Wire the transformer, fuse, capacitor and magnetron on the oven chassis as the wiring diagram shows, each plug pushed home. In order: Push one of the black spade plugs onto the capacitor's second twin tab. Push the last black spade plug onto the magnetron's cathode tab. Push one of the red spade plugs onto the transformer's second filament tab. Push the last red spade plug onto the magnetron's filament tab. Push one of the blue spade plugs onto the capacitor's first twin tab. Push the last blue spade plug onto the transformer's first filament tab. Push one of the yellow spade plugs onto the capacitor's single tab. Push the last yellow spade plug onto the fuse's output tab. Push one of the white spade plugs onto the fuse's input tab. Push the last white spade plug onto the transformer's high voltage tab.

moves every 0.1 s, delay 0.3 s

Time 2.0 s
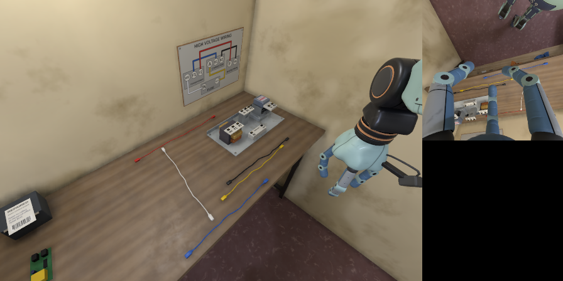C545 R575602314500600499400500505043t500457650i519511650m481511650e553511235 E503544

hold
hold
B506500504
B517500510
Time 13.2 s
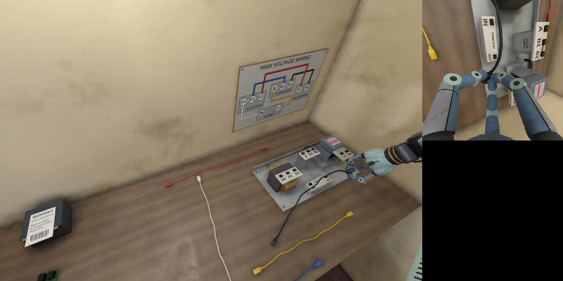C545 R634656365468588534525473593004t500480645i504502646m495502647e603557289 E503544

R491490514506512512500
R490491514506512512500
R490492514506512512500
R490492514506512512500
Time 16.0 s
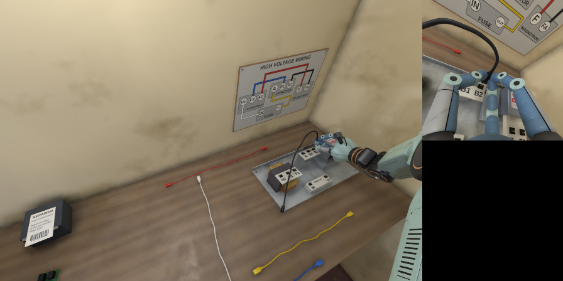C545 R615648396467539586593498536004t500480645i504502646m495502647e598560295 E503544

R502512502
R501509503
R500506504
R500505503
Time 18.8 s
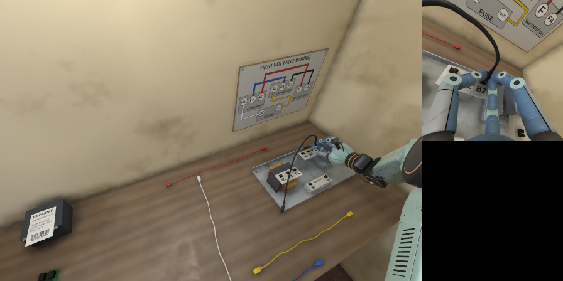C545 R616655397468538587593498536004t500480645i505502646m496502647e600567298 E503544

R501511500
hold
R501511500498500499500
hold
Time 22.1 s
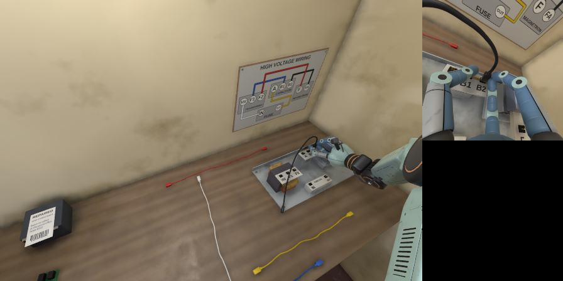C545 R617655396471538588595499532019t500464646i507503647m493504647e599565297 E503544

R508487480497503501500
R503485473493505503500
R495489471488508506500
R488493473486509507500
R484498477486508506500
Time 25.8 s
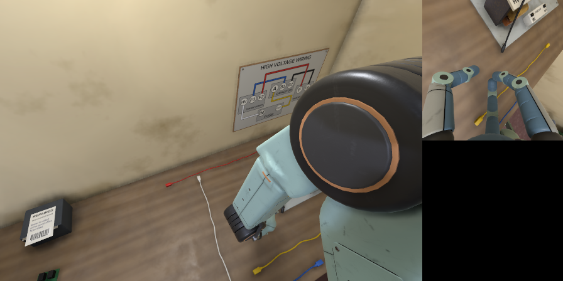C545 R547663319544581538576489436019t500464646i507503647m493504647e534528276 E503544

B509474521
R500500500 B510471525
B511468527
B512466528
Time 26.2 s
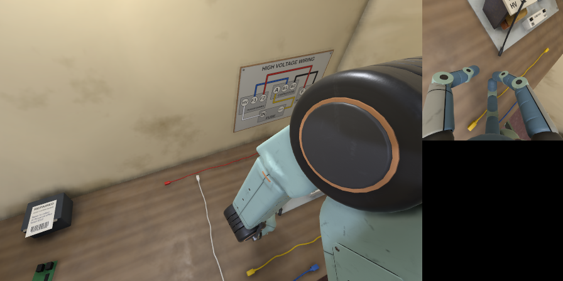C545 R547663319544581538576489436019t500464646i507503647m493504647e534528276 E503544

B512465530
B512464531
B512464530
B512465529
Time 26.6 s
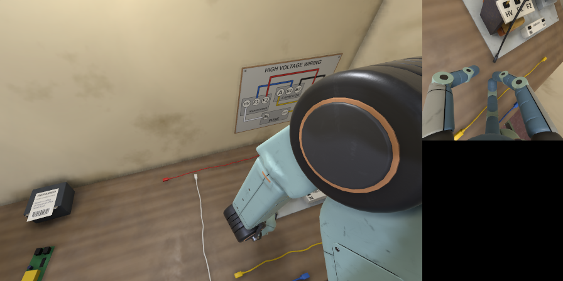C545 R546663319544581538576489436019t500464646i507503647m493504647e533528276 E503544

B512467528
B511470526
B509473523
B508476519
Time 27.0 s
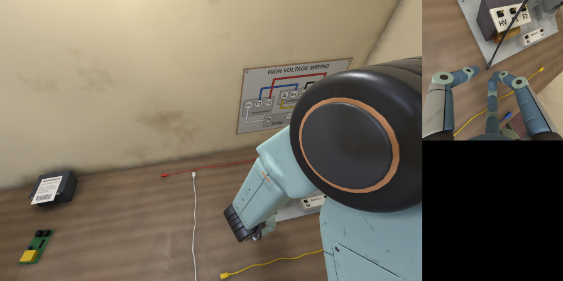C545 R546663319544581538576489436019t500464646i507503647m493504647e533528276 E503544

B506480516
B505485513
B503491508
B502496504
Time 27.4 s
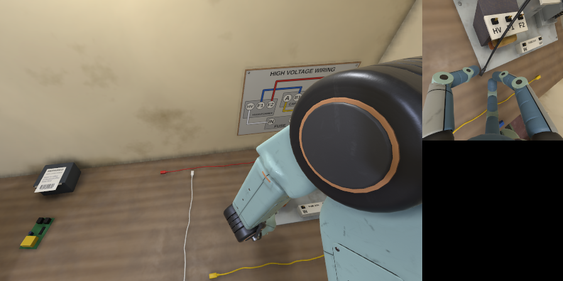C545 R546663319544581538576489436019t500464646i507503647m493504647e533528276 E503544

hold
hold
hold
hold
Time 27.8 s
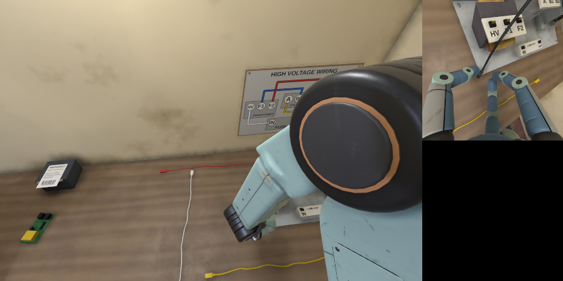C545 R546663319544581538576489436019t500464646i507503647m493504647e533528276 E503544

R495504493
R488509486
R483515482
R484520480
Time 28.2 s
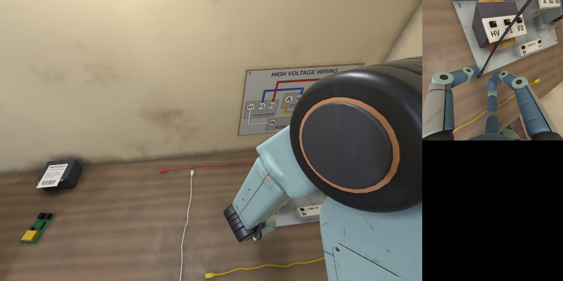C545 R545664318544581538576489436019t500464646i507503647m493504647e532529276 E503544

R494521490
R504519502500500501500
R508515508
R508510507
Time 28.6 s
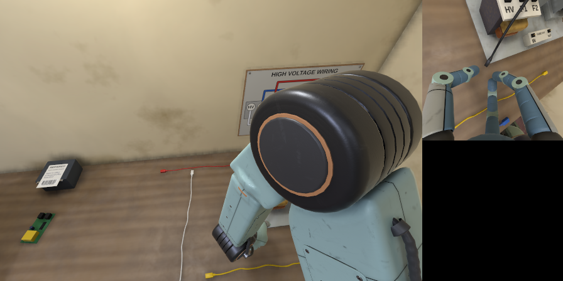C545 R540671311544581538576488436019t500464646i507503647m493504647e524534281 E503544

R504505504
hold
hold
hold
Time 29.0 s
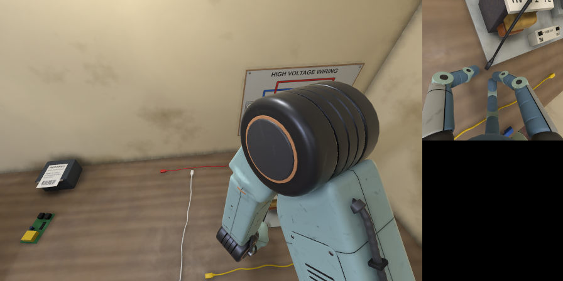C545 R543676314543582538576489436019t500464646i507503647m493504647e524538285 E503544

R502502502498503497500
R503504505496505495500
R503506506496506494500
R504506506496506495500
R507508506497504497500
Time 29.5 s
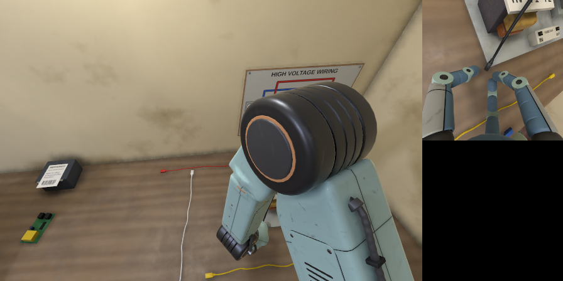C545 R544677314547581535574486434019t500464646i507503647m493504647e523540287 E503544

R509510507
R508509506
R505505503
R503503501
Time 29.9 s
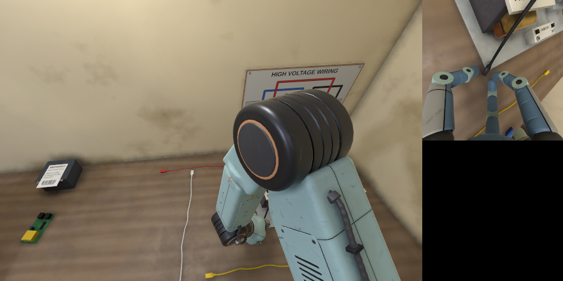C545 R546680317554580528568478430019t500464646i507503647m493504647e523545291 E503544

hold
hold
hold
Rt500504500i496499499m504498499
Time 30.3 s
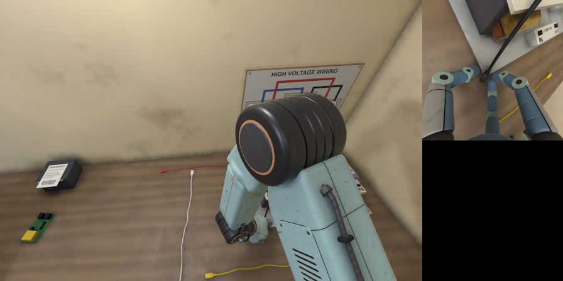C545 R548682318554580528568478430019t500464646i507503647m493504647e524546293 E503544

hold
Rt500504500
Rt500504500
Rt500504500i497499499
Rt500504500
Rt500504500
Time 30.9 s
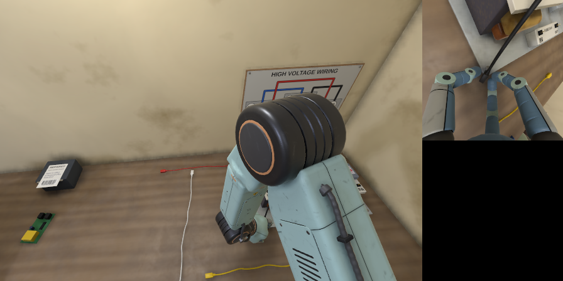C545 R548682318554580528568478430014t500469646i507503647m493503648e524546293 E503544

Rt500504500
Rt500504500
R500499500t500505500
R500496500t500505500
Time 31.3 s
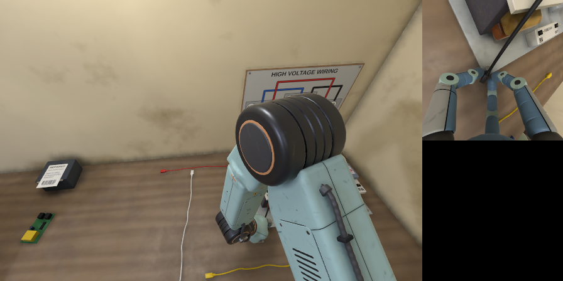C545 R548682318554580528568478430011t500475646i507502648m493503648e524546293 E503544

R500493500t500505500
R500488500t500507497i488494493m512494493
R500484500t500522487i470484474m530483474
R500482500t500534476i459477452m542477452
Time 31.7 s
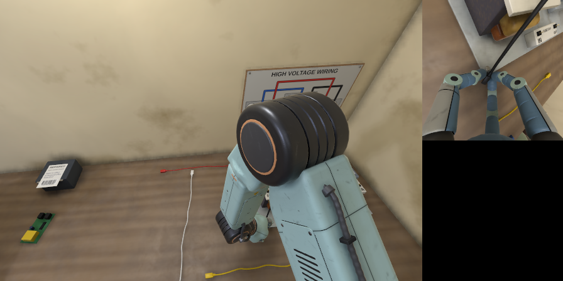C545 R548681318554580528569478430008t500479647i506503648m493503648e524545292 E503544

R500482500t500536473i457477445m543477444
R500488500t500535474i458477446m543477445
hold
hold
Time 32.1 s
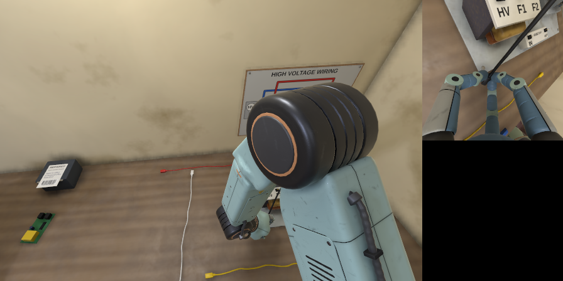C545 R548673318553580528569479430002t500483644i504502646m495502647e527538286 E503544

hold
R508500499496499502500
R516500498493498506500
R522500498490497510500
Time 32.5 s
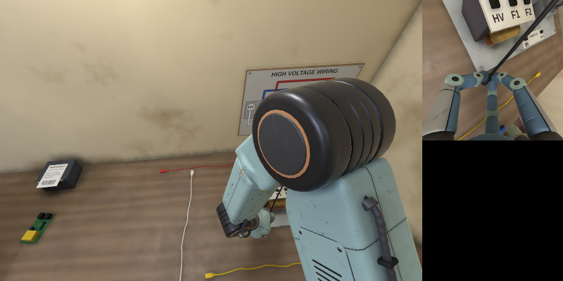C545 R548672318554580528569478430002t500483644i504502646m495502647e528537286 E503544

R526500498489495512500
R528500497491493514500
R529501496492492515500
R530500496494491515500
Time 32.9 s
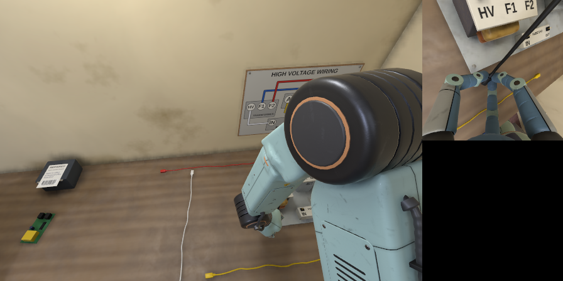C545 R556672317541589519575479437002t500483644i504502646m495502647e540533284 E503544

R529500497497490514500
R522501497500491510500
R515501498501493506500
R511500498501494505500
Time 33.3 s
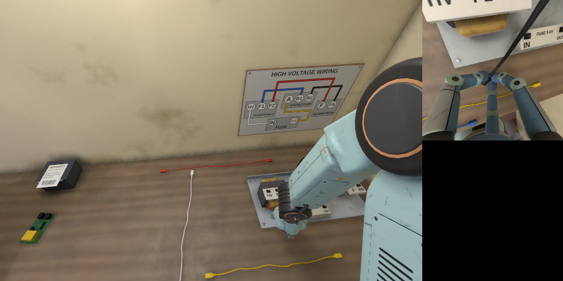C545 R568673315518597515586492449002t500483644i504502646m495502647e556529280 E503544

R511500497501495505500
R513501497501494505500
R520502497505491507500
R527502496508488509500
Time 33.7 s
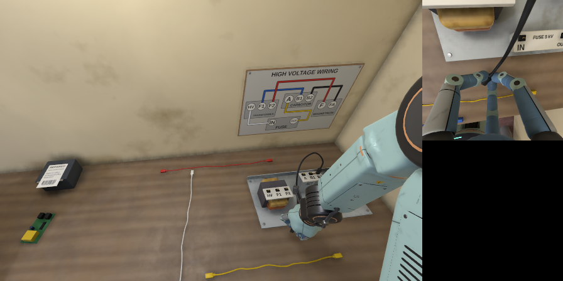C545 R574673314507598517591501458002t500483644i504502646m495502647e562528279 E503544

R531501496512488508500
R530501495513489507500
R528502494514490505500
R528503494516491504500
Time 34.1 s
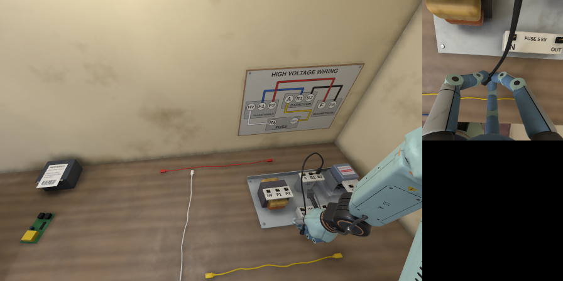C545 R584674313492596528595516473002t500483644i504502646m495502647e575530277 E503544

R527503495517492502500
R526503495517493499500
R524503495518494497500
R523503495518495496500
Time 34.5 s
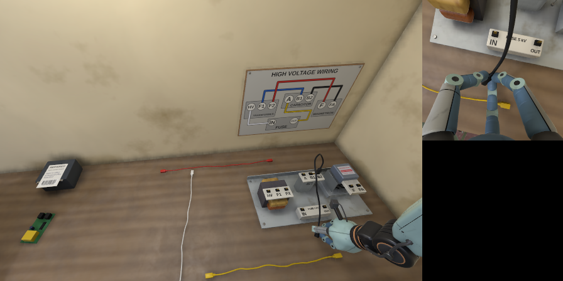C545 R596674312481586548596526491002t500483644i504502646m495502647e592535275 E503544

R522504495517496494500
R521505495516497492500
R520505496516497491500
R518506497515497491500
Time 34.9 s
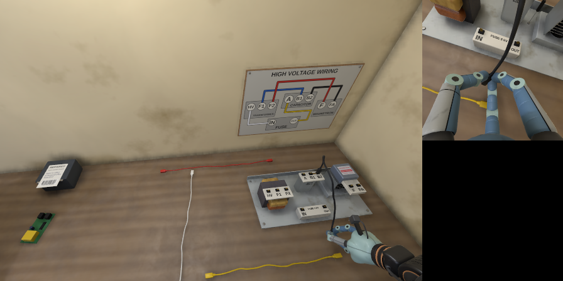C545 R606675310481571568598520505002t500483644i504502646m495502647e608544271 E503544

R515508497512499491500
R511510497510499493500
R506513499507499496500
R503514500504499498500
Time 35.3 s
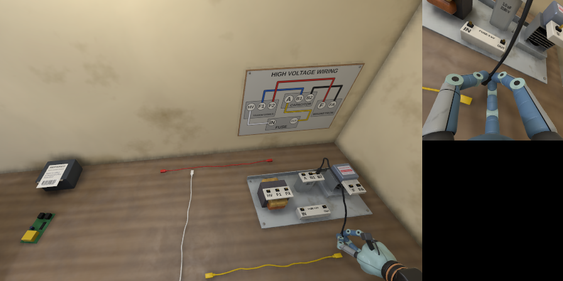C545 R614677309486559580599507512002t500483644i504502646m495502647e618552268 E503544

R501509500
hold
hold
hold
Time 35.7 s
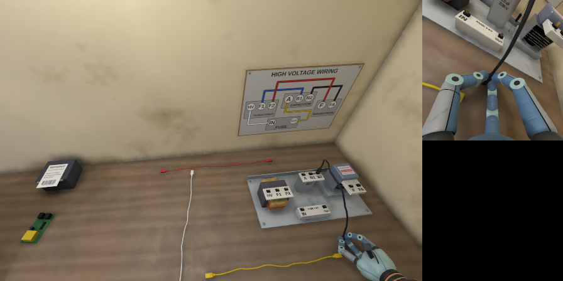C545 R616682309489552585599500513002t500483644i504502646m495502647e626564267 E503544

Rt500515491i470483473m530483472
Rt500482499i503502500m498502500
Rt500482497
Rt500482496
Rt500488500
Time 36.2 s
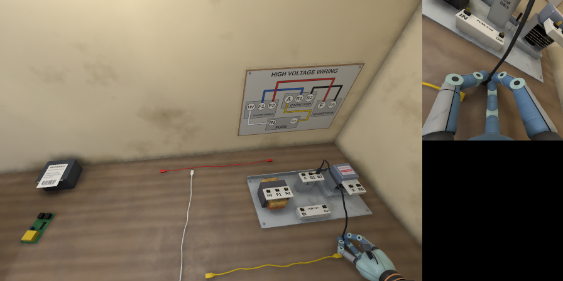C545 R616682309489552585599500513004t500481644i505501646m495501647e626564267 E503544

Rt500498504
Rt500503505i499500500
hold
hold
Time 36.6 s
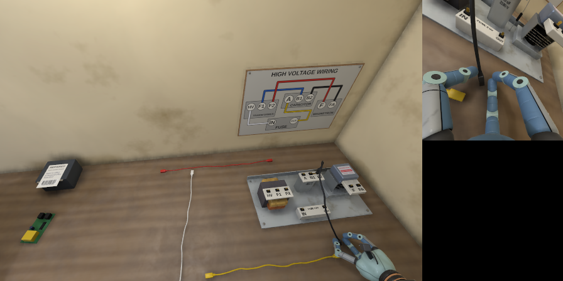C545 R616682309489552585599500513022t500460642i508504646m493504647e626564267 E503544

hold
Rt500501500
hold
R500500498
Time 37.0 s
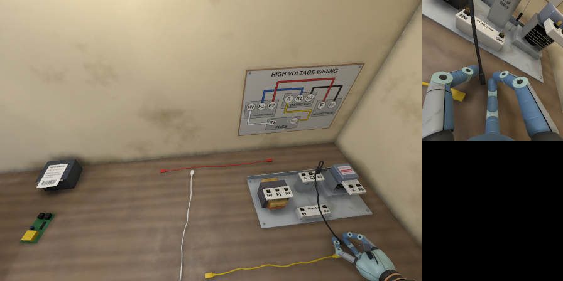C545 R616682309489552585599500513019t500464646i507504647m493504647e626564267 E503544

R501497491
R502494483
R503493479499500500500
R503493480
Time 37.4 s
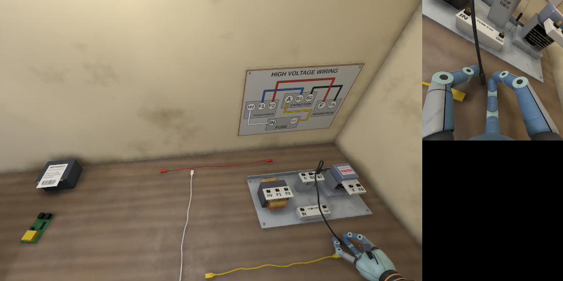C545 R616682308489552585599500513019t500465646i507504647m493504647e627563266 E503544

R502496488
R500499496t500499501
R500500500
hold
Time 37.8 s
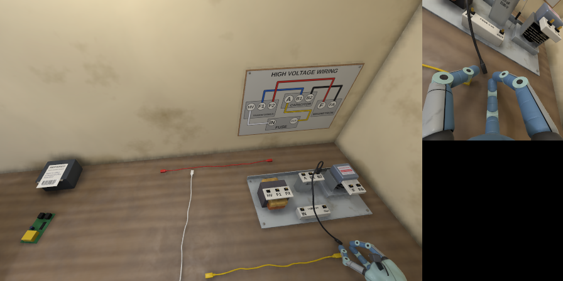C545 R618679300489552584599500513019t500465646i507504647m493504647e629560259 E503544

hold
hold
hold
hold
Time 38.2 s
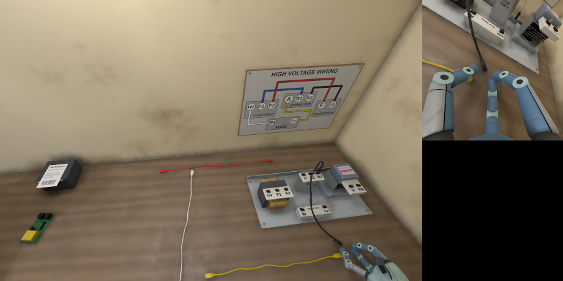C545 R618679299489552584599500513020t500464647i507504647m493504647e628560258 E503544

hold
hold
hold
hold
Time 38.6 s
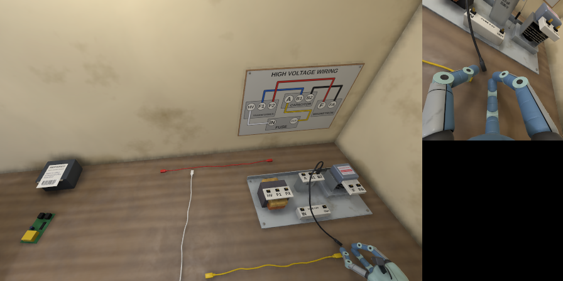C545 R618679299489553584599500513020t500464647i507504647m493504647e628560258 E503544

hold
hold
hold
hold
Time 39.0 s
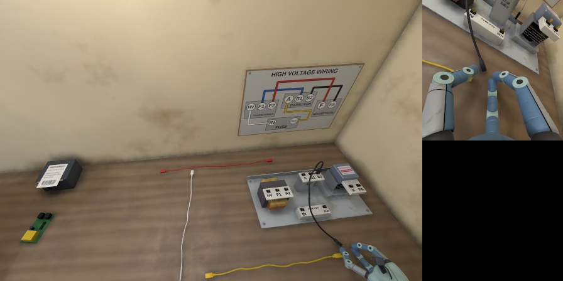C545 R618679299489553584599500513020t500464647i507504647m493504647e628560258 E503544

R498498499497497499500
R496495499495493499500
R495493500493489500500
R494493500491487500500
